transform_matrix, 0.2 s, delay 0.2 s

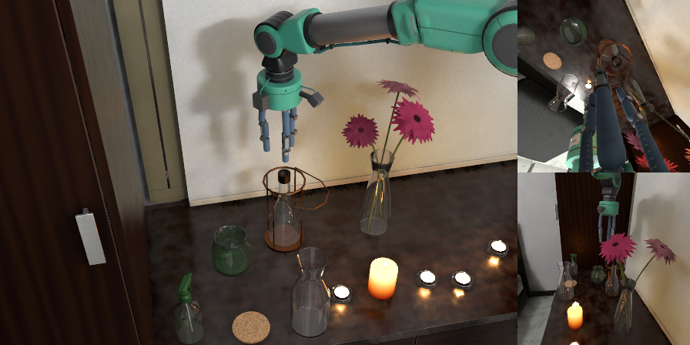R 538 -677 364, -1 1 -100, 0 -100 -1, 55. Camera 883 470 1293, -19 -74 -64, -96 27 -3
matrix: 1.000 0.000 -0.011 0.538 0.000 -1.000 0.011 -0.677 -0.011 -0.011 -1.000 0.364; gripper: 0.055

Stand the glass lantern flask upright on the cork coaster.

matrix: 1.000 -0.001 -0.004 0.520 -0.001 -1.000 0.001 -0.726 -0.004 -0.001 -1.000 0.296
